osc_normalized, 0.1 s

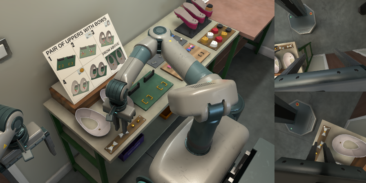R 416 -61 89, -1 -1 -100, 97 22 -1, 26. L 439 309 278, 0 0 -100, 0 100 0, 128. Base. Camera -54 382 1072, 43 -50 -75, -76 -65 0

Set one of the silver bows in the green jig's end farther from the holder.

[0.009, 0.062, -0.047, -0.003, -0.001, -0.048, 0.60, 0.000, 0.000, 0.000, 0.000, 0.000, 0.000, -1.00, 0.000, 0.000, 0.000]
